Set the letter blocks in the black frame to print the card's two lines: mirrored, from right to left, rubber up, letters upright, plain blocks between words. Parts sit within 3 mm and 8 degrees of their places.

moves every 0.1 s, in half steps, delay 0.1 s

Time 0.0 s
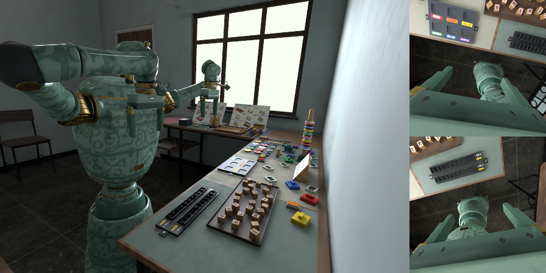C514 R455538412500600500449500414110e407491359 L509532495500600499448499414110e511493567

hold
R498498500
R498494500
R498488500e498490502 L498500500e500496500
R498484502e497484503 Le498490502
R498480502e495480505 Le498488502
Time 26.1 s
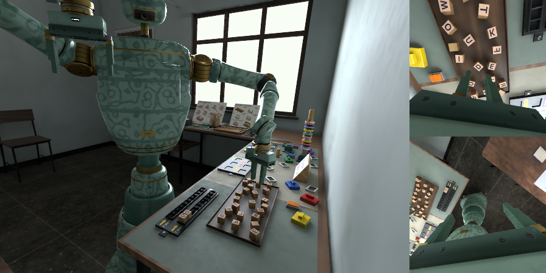C514 R426493383500600501404500473110e354446390 L561588433500600500442500582031e574491490

L551514530500510500500
L530510518
L516504509500502500500
hold
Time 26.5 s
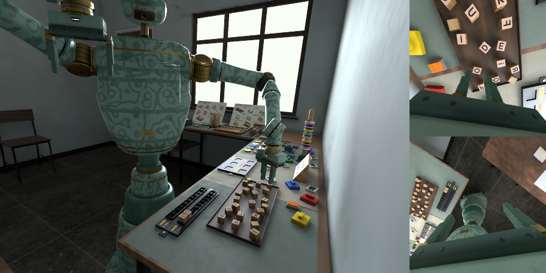C514 R426493383500600501404500473110e354445390 L571591439500600500448500585031e574489495

hold
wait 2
L500516500
L500532500500500498500
L500542502
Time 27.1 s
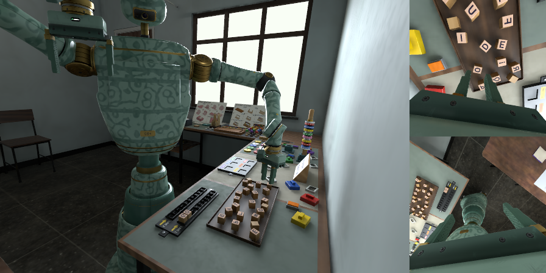C514 R426493383500600500404500473110e354445390 L572593439500600500448500586031e574489494

L502546502
L500540502e497518476
L500528500
L500512498
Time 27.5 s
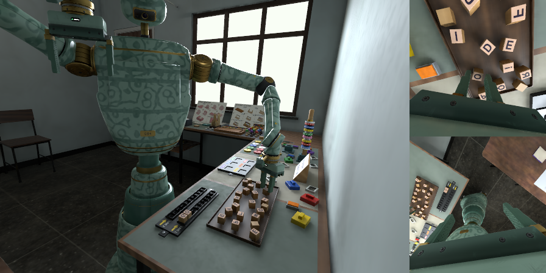C514 R426493383500600501404500473110e354445390 L572602439500600500448500586031e573494490

hold
hold
L500500502500500500482
hold
hold
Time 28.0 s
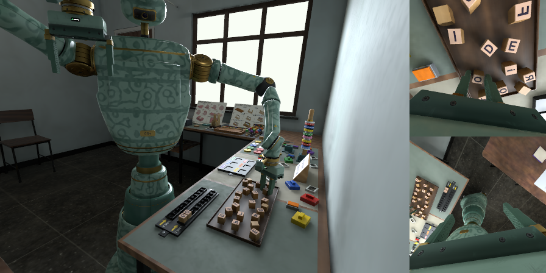C514 R426493383500600501404500473110e354445390 L572604439500600500448500586031e573495488

hold
hold
hold
L500498500
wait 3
L500468500
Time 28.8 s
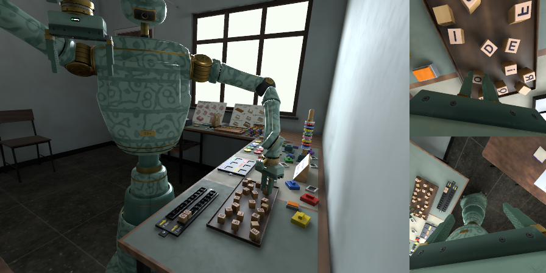C514 R426493383500600501404500473110e354445390 L572604439500600500448500586021e573495489

L494436499
L470432486500496500500
L443444471502492500500
L417464455502486500500
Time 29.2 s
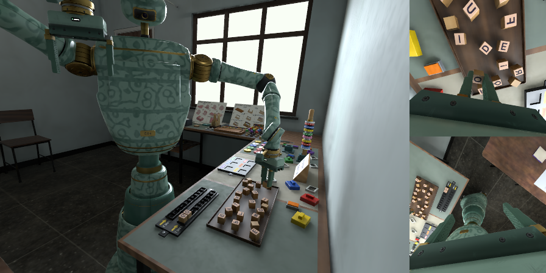C514 R426493383500600500404500473110e354445390 L570594438500600499447501585021e574490493

L398482444500482500500
L387490442500480500500
L387492442500478500500e488530425
L387494442500478500500e482530416
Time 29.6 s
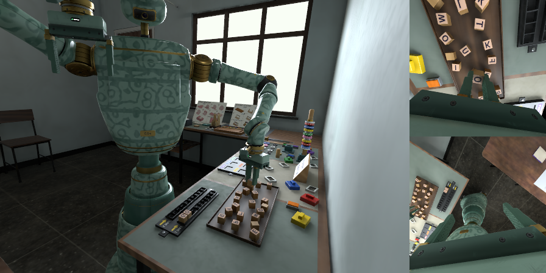C514 R426493383500600501404500473110e354445390 L549588427501600500437500578021e573494484

L389498442500478500500
L387502442498478500500
L389504442498478500500
L389506442500478500500
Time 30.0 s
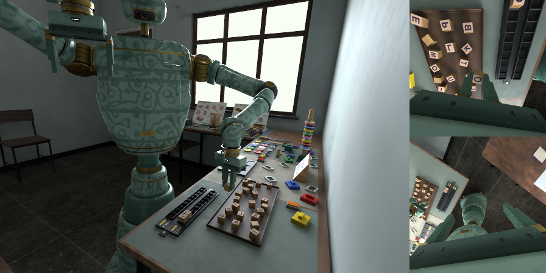C514 R426493383499600501404500473110e354445390 L524588415501600500425500567021e567501465

L392508444500480500500
L406516451498482500500
L426524461498484500500
L449524474498488500500
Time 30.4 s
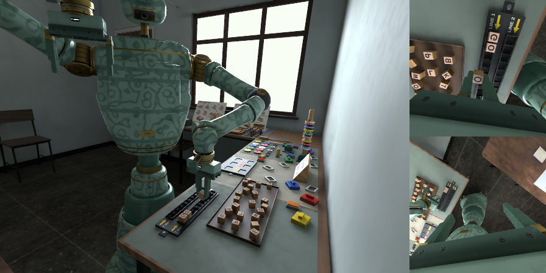C514 R426493383500600501404500473110e354445390 L501590403501600501416500555021e554509446

L470518486
L487510495
hold
hold
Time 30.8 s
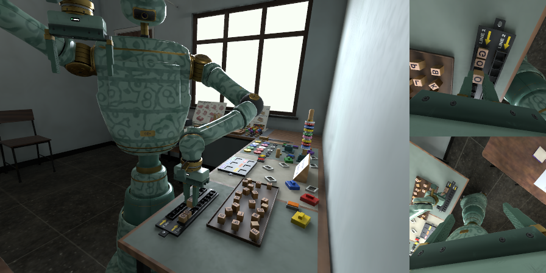C514 R426493383500600501404500473110e354445390 L493594400500600500413500550021e547513441

hold
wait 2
L500506502
L502512502
L502522502
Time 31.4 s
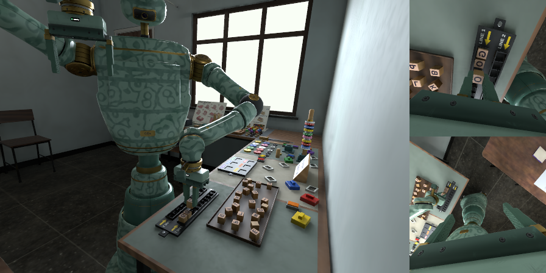C514 R426493383500600501404500473110e354445390 L493595400500600500413500550021e547513441

L500528502
L498524502
L500516500500500500500
L500514500
